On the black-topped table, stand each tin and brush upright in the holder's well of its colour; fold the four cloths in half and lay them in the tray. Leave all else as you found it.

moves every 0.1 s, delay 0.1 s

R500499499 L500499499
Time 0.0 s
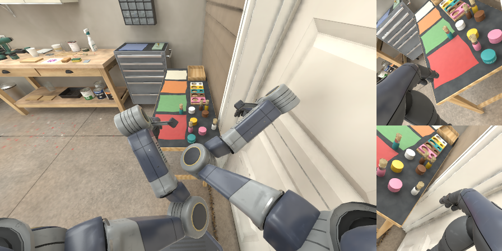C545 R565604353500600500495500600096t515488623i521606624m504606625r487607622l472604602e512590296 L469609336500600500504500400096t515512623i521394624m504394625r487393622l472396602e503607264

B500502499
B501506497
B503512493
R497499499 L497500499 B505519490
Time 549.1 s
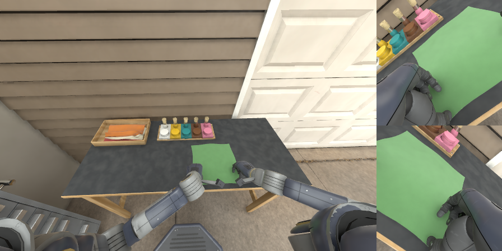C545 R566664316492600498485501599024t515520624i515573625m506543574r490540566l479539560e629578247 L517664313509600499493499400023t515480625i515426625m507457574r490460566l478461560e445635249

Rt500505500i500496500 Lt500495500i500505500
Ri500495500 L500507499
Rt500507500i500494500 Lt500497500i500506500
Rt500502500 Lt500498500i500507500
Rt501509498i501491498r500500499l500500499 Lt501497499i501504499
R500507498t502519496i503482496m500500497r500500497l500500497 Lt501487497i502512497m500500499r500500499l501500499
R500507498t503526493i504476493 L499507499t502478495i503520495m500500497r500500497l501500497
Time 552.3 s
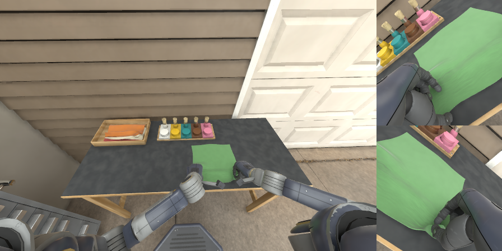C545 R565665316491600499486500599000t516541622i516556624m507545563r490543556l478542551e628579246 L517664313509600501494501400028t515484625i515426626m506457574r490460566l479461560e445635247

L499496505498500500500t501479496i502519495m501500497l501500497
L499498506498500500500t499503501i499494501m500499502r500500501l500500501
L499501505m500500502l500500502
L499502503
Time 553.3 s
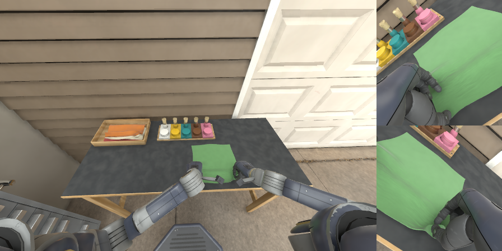C545 R565665316491600499486500599000t516541622i516556624m507545563r490543556l478542551e628579246 L517664315509600497494498400022t514479624i515427625m506457574r490460566l479461559e445634252

L499502499
L500505499
L500506499
L500508499t501500500
hold
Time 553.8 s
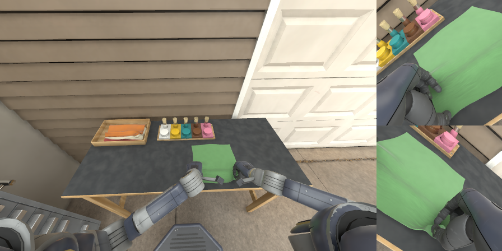C545 R565665317491600499486500599000t516541622i516556624m507545563r490543556l478542551e628579246 L517664316509600498494499400023t514480624i515428625m506457574r490460566l479461559e445634252

L500507498i500499501
Lt501499500
L500506498i500498501
Lt502498500
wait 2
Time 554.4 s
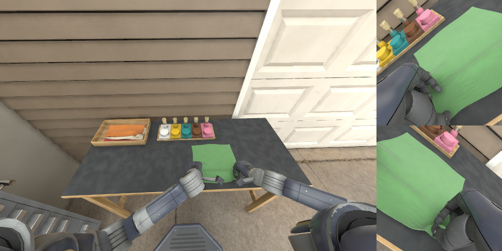C545 R565665317491600499486500599000t516541622i516556624m507545563r490543556l478542551e628579246 L517664316509600499494499400023t514480624i515428625m506457574r490460566l479461559e445634251

Li500497501
Lt502498500
hold
hold
hold
Li500496500
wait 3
Lt501498500
L500507499t500495500i500503500
L500507499498500501500
Li500504500
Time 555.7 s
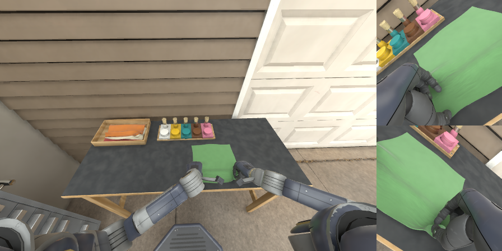C545 R565665317491600499486500599000t516541622i516556624m507545563r490543556l478542551e628579246 L517664316509600499494499400022t515479624i515428625m506456574r490460566l479461559e445634251

Lt500499500
hold
Lt500497499i501500500
Lt501488498i501508499m500500499r500500499l500500499
Lt501480496i502516497m500500497r500500497l501500497
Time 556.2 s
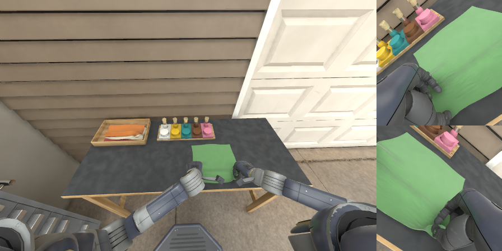C545 R565665317491600499486500599000t516541622i516556624m507545563r490543556l478542551e628579246 L517664316509600498494499400022t515480625i515429625m506457574r490460566l479461559e445634252

Lt502476494i503521495
Li503520495m500500497r500500497l501499497
Lt500488496i502516495m500500497r500500497l501499497
Lm500500497
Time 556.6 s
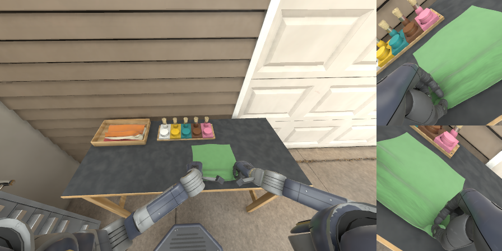C545 R565665316491600499486500599000t516541622i516556624m507545563r490543556l478542551e628579246 L517665316509600498494499400000t517459620i517442623m507457571r490460563l479461556e445634252

Lt500492498i502512496m500500497r500500497l500500498
Lt500491497i502512496m500500497r500499497l500500498
R500501499 L499503497m500500497l500500498
R501499499i503484494 L499500497i502513496m500500497r500499498l500499498
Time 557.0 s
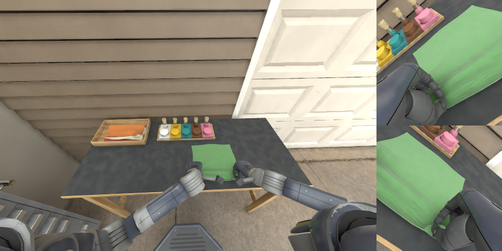C545 R565665316491600499486500599000t516541622i516556624m507545563r490543556l478542551e628579246 L517665316509600498494498400000t518458621i517443623m507456567r490460559l479460553e445634252

R501496500499500499500 L499497498t499491497m500500497r500499498
R500493501t501513496 L499493499500500500500t500490497m500499498
R499491501 L499490499501500500500t500489496i502513495m500499498r499499499l500499499
R500490502t500514495i502484493 L499489500502500500500r499499499
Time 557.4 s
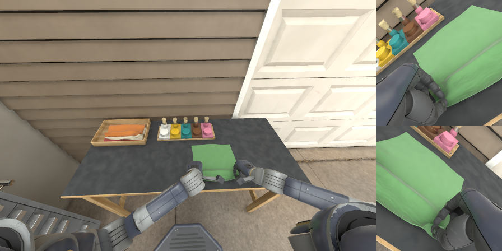C545 R565663316492600498486501599000t517540622i517556624m507545563r490543556l478542551e629577247 L517663315508600497494498400000t518459621i517444623m507456564r490458557l479459551e445634252

R500490502501500500500i502483493 L499490501t500489496i502514495
R500490502t501514495 L499491501r500499499
R499493502 L499494500t500488496
L499497500t500487495i503514494
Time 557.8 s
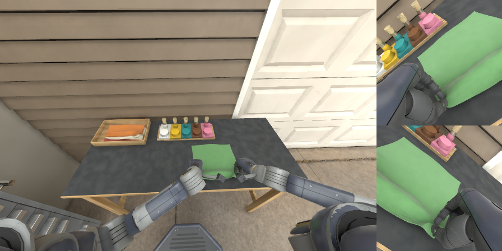C545 R566659318491600498486500599000t516541623i516556625m507545563r490543556l478542551e629573248 L517659316508600499494499400000t517459622i516444624m507455563r490458556l478459551e445634254

Rt501515494 Li503515494
Lt500487495
hold
L500500499501500499500
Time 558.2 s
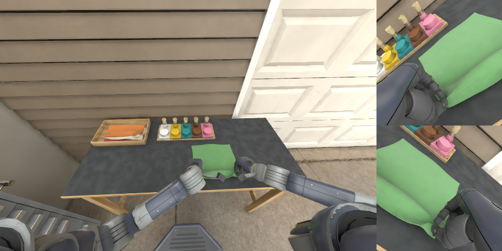C545 R566658318491600498486500599000t516541623i516556625m507545563r490543556l478542551e629573248 L516658316508600499494499400000t518459622i517444624m507455563r490457556l478459551e445633255

Lt499486495
hold
hold
Li502517493
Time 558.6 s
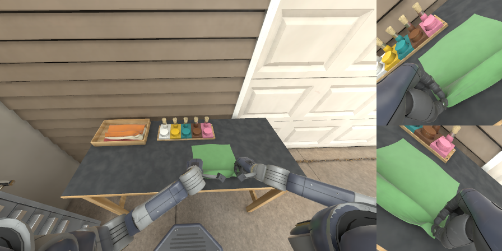C545 R566658318491600498486500599000t516541623i516556625m507545563r490543556l478542551e629573248 L517658316509600499494500400000t518458623i517444625m507455563r490457556l478459551e445634254

hold
hold
Lt500486494
hold
hold
hold
Lt499485494
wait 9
